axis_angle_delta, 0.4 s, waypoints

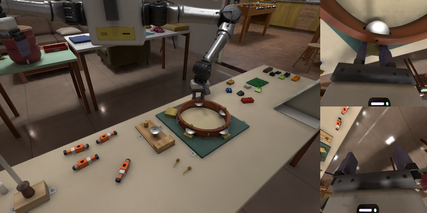R 513 -258 392, 0 0 -100, 0 -100 0, 94. L 263 457 51, 0 0 -100, -1 -100 0, 34. Base. Camera 1088 254 574, -82 -1 -58, -1 100 0

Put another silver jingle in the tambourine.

right position: 0.0 0.0 0.0
left position: 0.3 -1.8 3.0; rotation: 0.00 -0.01 1.00 5.1; gripper: 6.3
base: 0.0 0.0 0.0
